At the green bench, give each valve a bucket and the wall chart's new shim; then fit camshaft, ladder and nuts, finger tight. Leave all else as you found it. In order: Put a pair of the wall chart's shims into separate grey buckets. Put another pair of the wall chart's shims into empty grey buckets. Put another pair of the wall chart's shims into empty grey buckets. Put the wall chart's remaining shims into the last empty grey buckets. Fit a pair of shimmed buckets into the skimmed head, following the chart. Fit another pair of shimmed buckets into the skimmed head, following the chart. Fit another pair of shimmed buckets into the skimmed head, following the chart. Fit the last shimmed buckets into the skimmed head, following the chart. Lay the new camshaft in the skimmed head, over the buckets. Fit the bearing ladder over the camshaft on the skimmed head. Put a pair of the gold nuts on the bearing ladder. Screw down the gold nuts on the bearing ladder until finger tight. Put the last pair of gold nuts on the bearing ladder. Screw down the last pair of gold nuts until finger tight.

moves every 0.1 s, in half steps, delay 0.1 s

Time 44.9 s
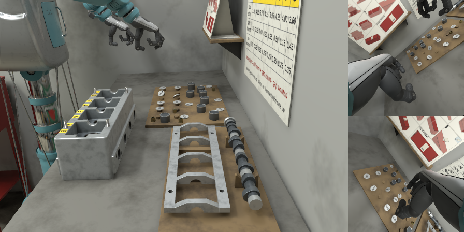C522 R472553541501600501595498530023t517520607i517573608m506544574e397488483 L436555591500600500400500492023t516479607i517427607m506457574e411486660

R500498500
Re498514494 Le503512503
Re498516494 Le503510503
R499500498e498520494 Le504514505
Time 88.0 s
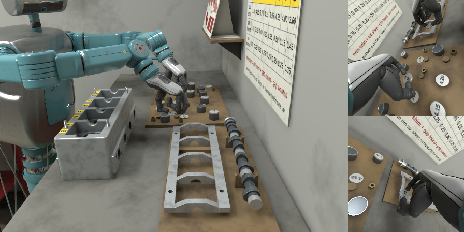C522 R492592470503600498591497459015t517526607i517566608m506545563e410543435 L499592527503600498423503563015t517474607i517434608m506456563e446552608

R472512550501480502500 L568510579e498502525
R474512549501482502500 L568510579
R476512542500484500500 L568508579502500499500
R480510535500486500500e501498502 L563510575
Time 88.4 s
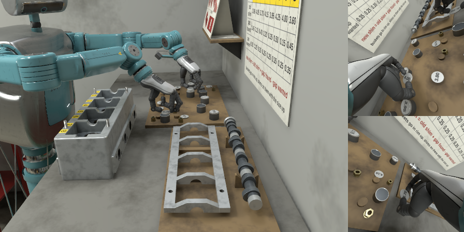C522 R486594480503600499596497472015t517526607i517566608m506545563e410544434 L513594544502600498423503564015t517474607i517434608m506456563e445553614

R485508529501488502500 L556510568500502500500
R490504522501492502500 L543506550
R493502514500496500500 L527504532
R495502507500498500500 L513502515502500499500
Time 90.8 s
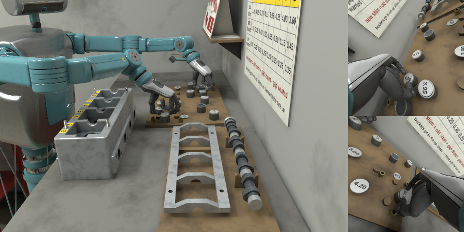C522 R485601491502600499598498481017t517524607i517567608m506545563e414547439 L525601556502600498424503565017t517475607i517432608m506456563e445557611

Rm500500506 Lm500500506
Rm500500506 Lm500500506
Rm500500506 Lm500500505
Rm500499505 Lm500500504
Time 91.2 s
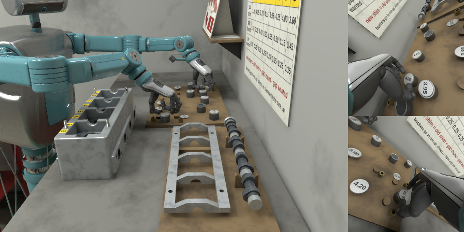C522 R485601491502600500598497481021t517522607i517572608m506544569e414547439 L525600556502600498424503565022t516479607i517428608m506456570e445556611

hold
Rm500500502
hold
hold
R495488494
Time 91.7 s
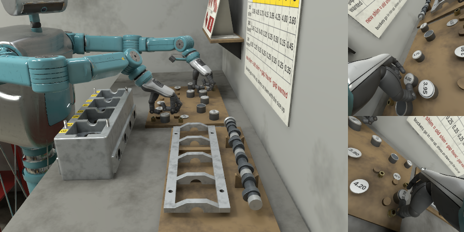C522 R485600491502600500598497481021t517522607i517572608m506544574e414547439 L525600556502600498424503565022t516479607i517428608m506456574e445556611

R491476487
R489474481 L500498500
R490482479
R494490487
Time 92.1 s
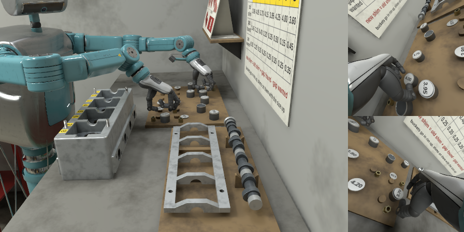C522 R484596488503600500598497481021t517522607i517572608m506544574e412545436 L525600556502600498424503565022t516479607i517428608m506456574e445556611

hold
hold
hold
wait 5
R505502503500504500500t499499500i500501500 L502488506500498500500
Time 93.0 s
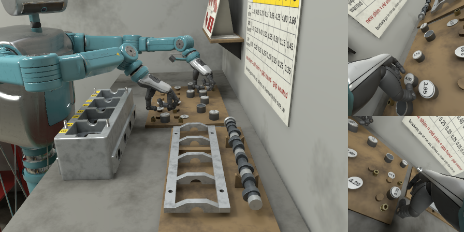C522 R483595487502600500598497481021t517522607i517572608m506544574e411545435 L525600556502600498424503565022t516479607i517428608m506456574e445556611

R512504508500510500500 L504476517500494500500t500501499i500499499
R520506514499518498500e523496530 L511480543500484500500
R528508520499524498500e531498542 L518494567500474500500
R534510524500530500500e536500554 L523500581500468500500
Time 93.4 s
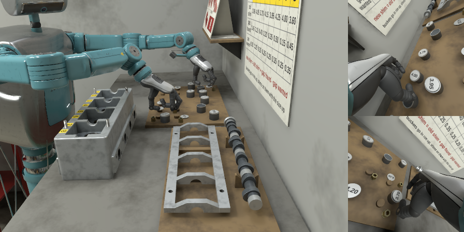C522 R486596489503600499596497472022t516521607i517573608m506544574e413545439 L526597563503600498419503558023t516480606i517427607m506456574e445555614

R537512524500532500500 L522500587500466500500
R539510524499532498500 L523500588500466500500
R538510525499532498500 L523502588500464500500e494490529
R534510524500530500500 L522502584500466500500
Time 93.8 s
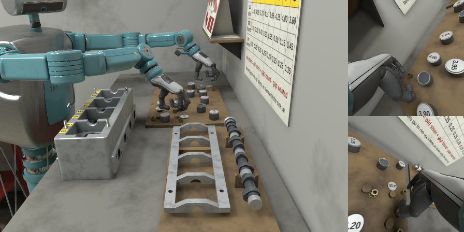C522 R494599495502600498587497451022t516521607i517573608m506544574e421546451 L531597581503600499407503536024t516480606i517427607m506456574e443554622

R528508520500526500500 L520502572500472500500
R520506514500520497500 L514514546500482500500
R515504508500512497500 L507522520500492500500
R508502503 L502516506
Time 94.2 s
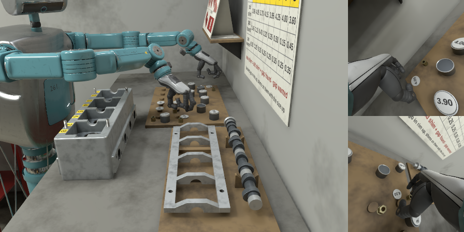C522 R500600498503600498577497436022t516521607i517573608m506544574e426547464 L535599594503600499402503519024t516480606i517427607m506456574e442553626

R503500503500502500500 L500506500
L499502498502500499500
hold
hold
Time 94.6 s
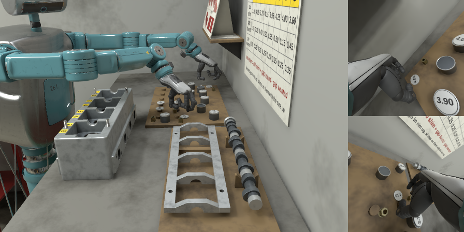C522 R500600499503600498576497435022t516521607i517573608m506544574e427548466 L535600594504600500402504519024t516480606i517427607m506456574e442554626

hold
hold
R504512499 L500512494
R508526501 L501524492
R508530503 L502530490
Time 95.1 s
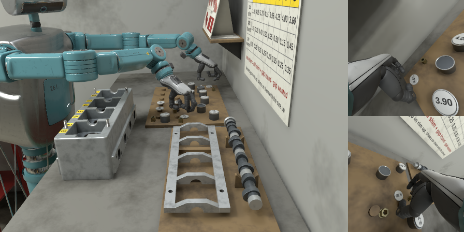C522 R501602499503600498576497435022t516521607i517573608m506544574e427548466 L535602594504600500402504519024t516480606i517427607m506456574e442555626

R505524503 L502526493
R503520500 L500522497
R502518499 L502518499
L502510499
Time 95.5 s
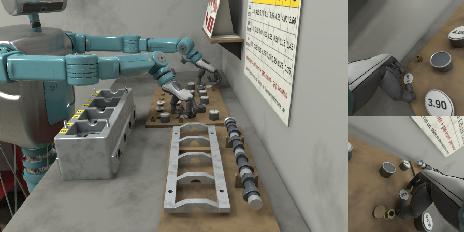C522 R502607499502600498576497435022t516521607i517573608m506544574e427551468 L535607592503600500402503519024t516480606i517427607m506456574e442558624

R500504500
Rt501499500
L500502500t501500501
Rt501499500
hold
Rt501502501i500497500 Lt501498501i500502501
R500500500t501505501i501495500 L500500500t501495500i500505500
R500498500i501495500 L500498500i501505500
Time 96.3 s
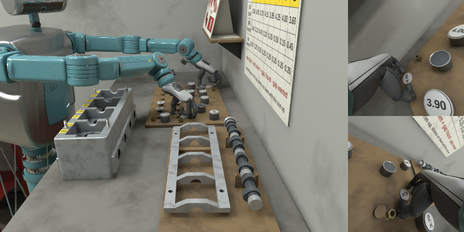C522 R502608499503600498576497435022t516521606i517572608m506544574e427552468 L535608592503600500402503519023t516479606i517427607m506456574e443558624

Rt501504500i501495500 Li501505500
Ri500495500 Li501505500
Rt500502500i500495500 Lt500499500i500505500
Rt500499499i500499499 Lt500502500i500501500
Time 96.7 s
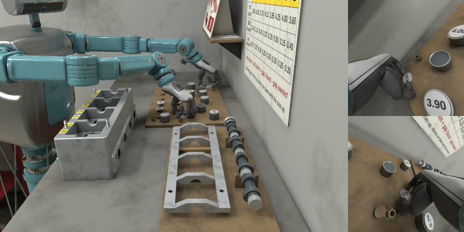C522 R502608499503600498576497435015t517525607i518566608m506544574e427552468 L535608592503600500402503519015t517475606i518433608m506456574e442558624

Rt500501498i501498498m500500498 Lt500499499i500502499m500500499
Rm500500497 Lt500496499i500503498m500500497
Rt500505499i500496499m500500497 Lt500496499
Ri500495499m500500497 Lt500494498i501507497m500500497
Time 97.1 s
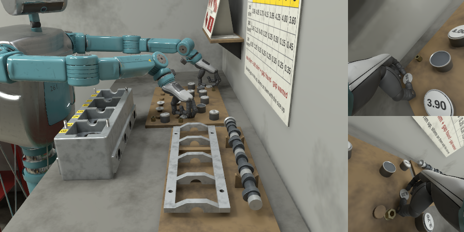C522 R502608499503600498576497435015t517525606i518566607m506544573e427552468 L535608592504600500402504519015t517475606i517434608m506456573e442558624

Rt500505499i501494498m500500497 Lm500500497
Ri501493497m500500497 Lm500500497
Rm500500497 Lm500500497
Rm500500497
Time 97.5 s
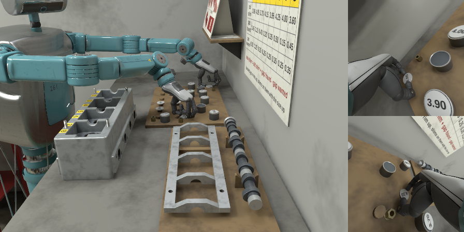C522 R502607499503600498576497435014t517526607i517566608m506544569e427552468 L535607592504600500402504519015t517474607i517434608m506456569e442558624

Lm500500497
Rm500500497
Lm500500497
R503500500500498500500 L502498499
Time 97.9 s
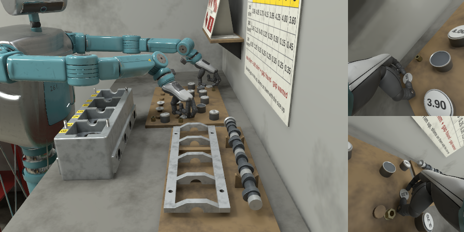C522 R502607499503600498576497435014t517526607i517566608m506544565e427552468 L535607592504600500402504519015t517474607i517434608m506456565e442558624

R510494505500494500500m500501498 L502484499
R518486511500488500500 L496466495m500499499
R530474522500478500500 L483450480
R540464528500470500500 L469446464e497470521
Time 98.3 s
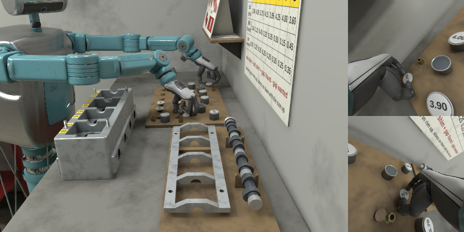C522 R505605501502600498580497440015t517526607i517566608m506545563e427551469 L535603591504600500402504519015t517474607i517434608m506455563e442556624

R546462529500466500500 L457462447e496474520
R542466527500468500500 L450486440500500503500
R531474521499476498500 L460498450
R522482513500484497500 L474500467
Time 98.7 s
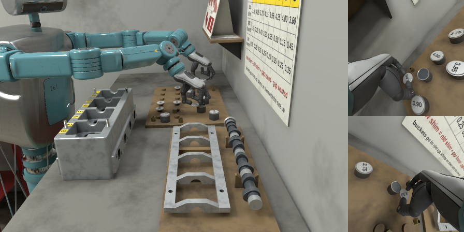C522 R514598507502600499592497460015t517526607i517566608m506545563e428549476 L526596580503600500402503519015t517474607i517434608m506455563e441552628

R511490506502492499500 L487500482
R504498502
hold
hold
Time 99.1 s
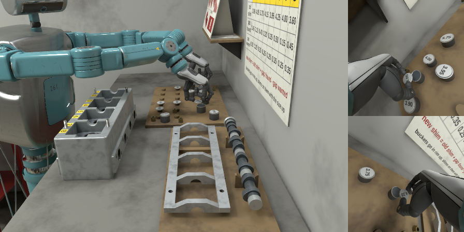C522 R516596508503600499594497465015t517526607i517566608m506545563e429548478 L523596577503600500402503518015t517474607i517434608m506455563e441552628

hold
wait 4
R507506508 L501506492
R512512514 L501514480
R512516516 L502518477
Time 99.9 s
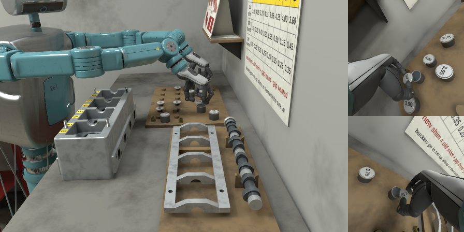C522 R516597508503600499593497465015t517526607i517566608m506545563e429548479 L523597576503600500402503519015t517474607i517434608m506455563e442552628

R509516513 L500518482
R507516508 L501516489
R503512503t500504498i501495498 L500512494t500496498i501506498
R501506502t500501499i500498499 Lt500499499i500502499
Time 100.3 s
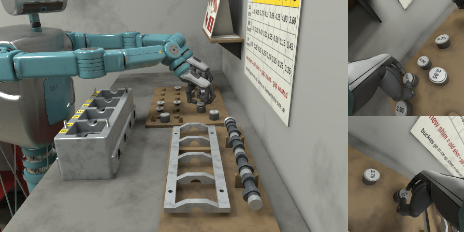C522 R518600511503600499593497465015t517526607i517566608m506545563e429551486 L523600572503600500402503519015t517474607i517434608m506455563e443554625

R500500500t500499500i500501500 Lt500501500i500499500
R500496500t500498500 L500496500t500502500
R500494500t500497500i500502500 L501494502t500503500i500498500
Rt499496500i499506500m500499504 Lt499504500i499495500m500501504
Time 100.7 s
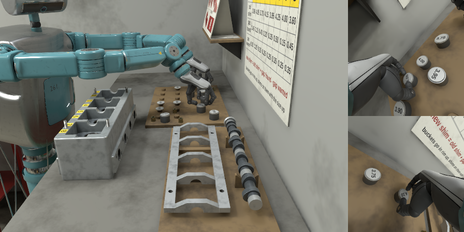C522 R518601511503600499594497465016t517525607i517567608m506545563e429551486 L523601572503600500402503519016t517475607i517433608m506455563e443554625

R500498500m500498507 Lt500502500m500502507
Rt500499500m500498507 Lm500502507
Rm500500506 Lm500500506
Rm500501505 Lm500499504
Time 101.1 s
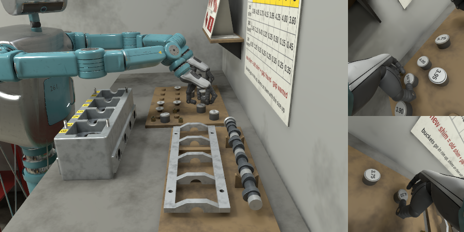C522 R518600511503600499593497465021t516521607i517572608m506543569e429551486 L524600572503600500402503519021t516478607i517428608m506457569e443554625

Lm500499503
hold
Rm500500501
Lm500500501
hold
R499500498t500499500i500501500 Lt500502500i500498500
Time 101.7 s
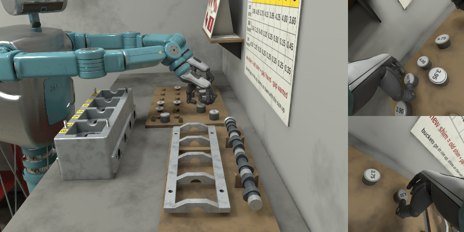C522 R518600511503600499593497465021t517522607i516573608m506544574e429551486 L524600572503600500402503519021t517478607i517428608m506456574e443554625

R492500497500506500500 L500496500
R481498490500512500500 L499492498
R467496483500520500500e500484460 L499486498
R455496475500528500500 L500484500
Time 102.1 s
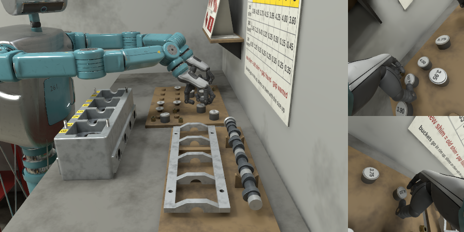C522 R516600510503600499591497459023t517521607i516573608m506544574e429550483 L523599572503600500402503519024t517480607i517426608m506456574e443554625

R448496474498534501500 L500484500
R445494473498536501500 L500486500
R442494473501536502500 L500490500
R444494472501538502500 L500492500
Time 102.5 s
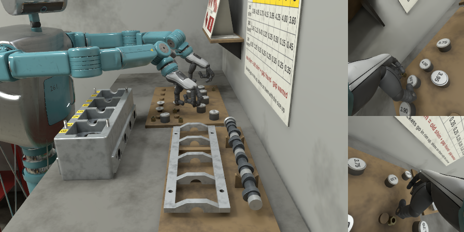C522 R505599504503600498578496438023t517521607i516573608m506544574e428547473 L524596572503600499402503519024t517480607i517426608m506456574e443552625

R444494472500538503500
R444494472498536501500
R444494472500536500500e495492476
R445494473501536502500e494490478
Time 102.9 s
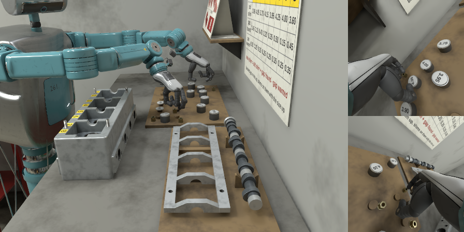C522 R492598498503600497559496419023t517521607i516573608m506544574e427546466 L524595572503600499402503519024t517480607i517426608m506456574e443552625

R448494476500534503500e495486485
R452496478500532503500e494484484
R466496482498524501500e494484487
R477498488500516503500e496488493
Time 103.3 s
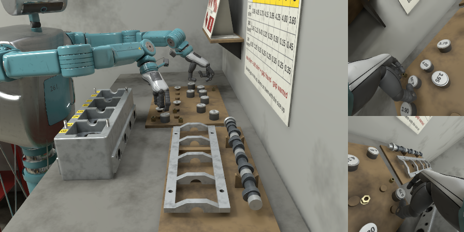C522 R482597493502600497538497407023t517521607i516573608m506544574e425544462 L523595572503600500402503519024t517480607i517426608m506456574e443552625

Re497492497
R496500498500502500500
hold
hold
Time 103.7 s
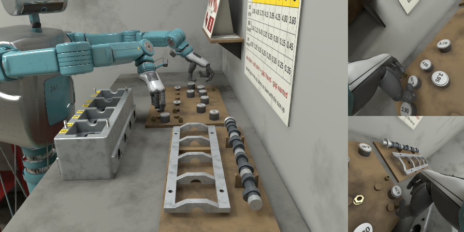C522 R480596492501600497533497406023t517521607i516573608m506544574e425542461 L523595572503600500402503519024t517480607i517426608m506456574e443552625

hold
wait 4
R506502500500494500500e500490503
R511506501500490500500e498488501
R517508501500484500500e497486500
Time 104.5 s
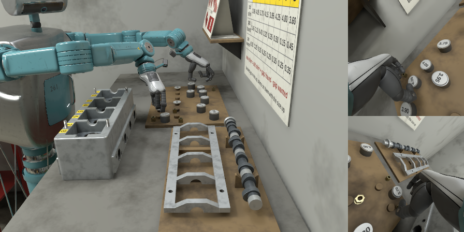C522 R480597492501600497536497407023t517521607i516573608m506544574e425541461 L524595572503600500402503519024t517480607i517426608m506456574e443552625

R521512500500480500500e497492497
R518512500500482500500
R511512498500488500500
R507512499500494500500
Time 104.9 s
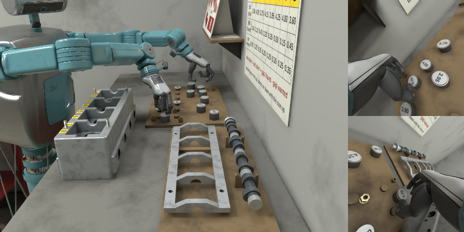C522 R484599492501600497547497412023t517521607i516573608m506544574e425540461 L523595572503600500402503519024t517480607i517426608m506456574e443552625

R503512500
R500508500
hold
hold
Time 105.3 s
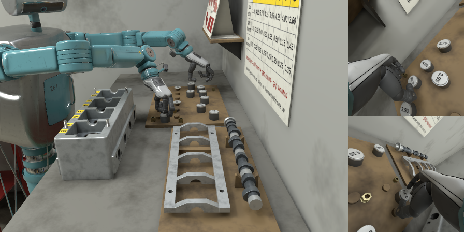C522 R485601492501600497549497413023t517521607i516573608m506544574e425541461 L523595572503600500402503519024t517480607i517426608m506456574e443552625

R500500500t500503500i500497500
Rt501506500i501495500
Ri501495500
Rt500501499i500498499
Rt500503498i500497498m500500497
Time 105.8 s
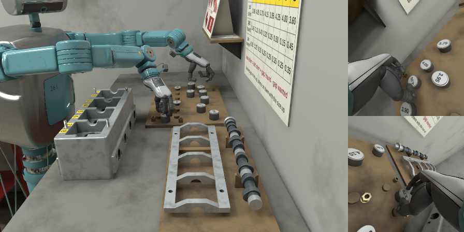C522 R485601492501600497549497413015t517526607i517569608m506544574e425541461 L523595572503600500402503519024t517480607i517426608m506456574e443552625

Rt500504498i501496498
Rt500505499i501496499m500500497
Rt500499501i500501501m500500502
Rm500500503
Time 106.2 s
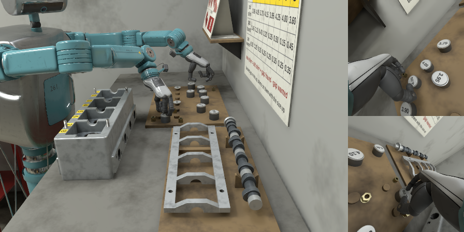C522 R485601492501600497549497413010t517530605i518565606m506544571e425541461 L523595572503600500402503519024t517480607i517426608m506456574e443552625

Rt500497501
Rt499495501i499503501
R500500500t499494500i499505500
R500498500
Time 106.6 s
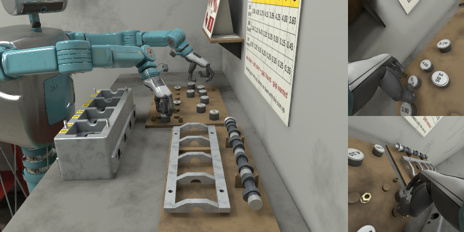C522 R485601492501600497549497413016t517525607i517568608m506544574e425541461 L523595572503600500402503519024t517480607i517426608m506456574e443552625

R500496500
R500494500i500501500
hold
hold
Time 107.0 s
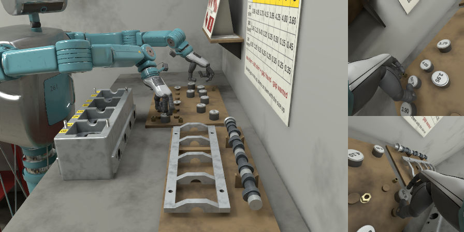C522 R485600492501600497549497413021t516522606i517572607m506544574e425541461 L523595572503600500402503519024t517480607i517426608m506456574e443552625

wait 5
R500490500
R500482500
R500486500
hold
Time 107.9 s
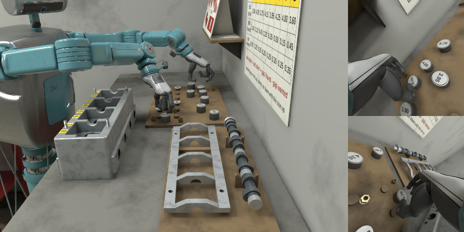C522 R485598492501600497549497413021t516522606i517572607m506544574e424540461 L523595572503600500402503519024t517480607i517426608m506456574e443552625

R500500500
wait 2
Lt500502504i499497505
Lt501509513i498487514
Lt500521516i498476515
Lt499528511i500474508
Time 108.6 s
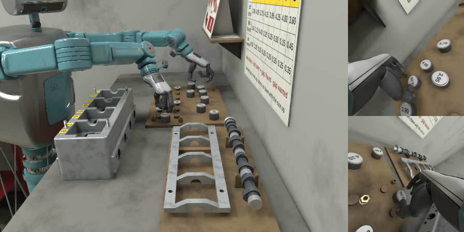C522 R485598492501600497549497413021t516522606i517572607m506544574e424539460 L523595572503600500402503519030t517483612i515421615m506456574e443552625

Lt499523504i501484502
Lt499512500i501493500
Lt499504499
hold
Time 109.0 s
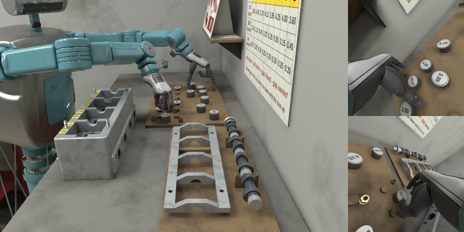C522 R485598492501600497549497413021t516522606i517572607m506544574e424540460 L523595572503600500402503519072t516512623i515395624m506456574e443552625

hold
Rt501498504i499503506
Rt501490514i498514515
Rt500478517i498525516
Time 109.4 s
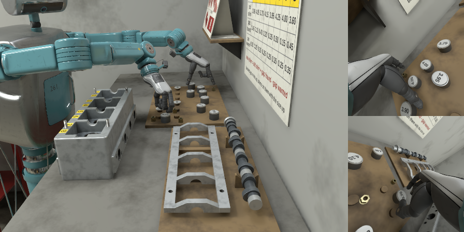C522 R485598492501600497549497413022t517521607i516573609m506544574e424540460 L523595572503600500402503519072t515512623i515396624m506456574e443552625

Rt499471512i500527509
Rt499477504
Rt499488499i501507499
Rt499496499
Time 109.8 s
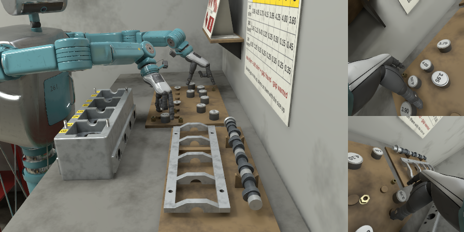C522 R485598492501600497549497413067t516492624i515604624m506544574e424540460 L523595572503600500402503519072t516512623i515396624m506456574e443552625

hold
R501500502500498500500t499505501i500497501 Lt500495502i500503501
R508498503500494500500t500511501i500491501 L500498503t500490501i500509501
R515496508500488500500t500512501i500488501 L500496506t500486501i500512501
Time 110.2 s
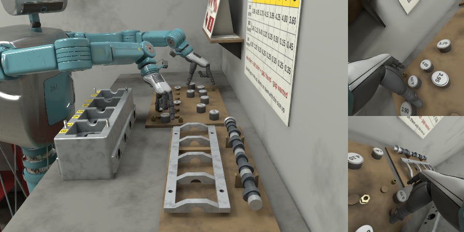C522 R485598492501600497550497413067t515492624i515603625m506544574e424540460 L523595572503600500402503519068t515510624i515397625m506456574e443552625

R529494515500478500500t500512500i500488500 L500492506t500488500i500512500
R538494520500470500500t500511500i500488500 L500490506i500511500
R544494523500466500500t500511500i500487500 L500492506500500503500t500495499i500511500
R546494526503464500500t500512500i500488500 L498494507t500491500i500511500
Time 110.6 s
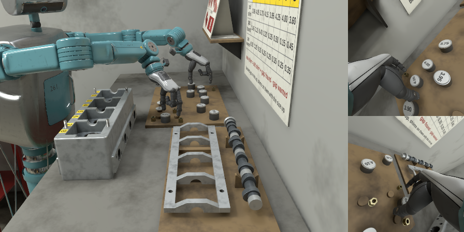C522 R491597495501600497564497423043t515507625i515587625m506544574e425539462 L523594574503600500402503519046t516496624i515414626m506456574e442551626

R546492526503464500500t500503500i500498500 L500494506t500488500i500504500
R547492523500464500500t500507500i500494500m500500498e504498517 L500494506t500490500i500505500
R548492525500464500500t500501500i500497500m500500501e504498520 Lt500499500i500505500m500500499
R548492525502464499500t500503500m500500501 L500500500t500501500i500502500m499500500
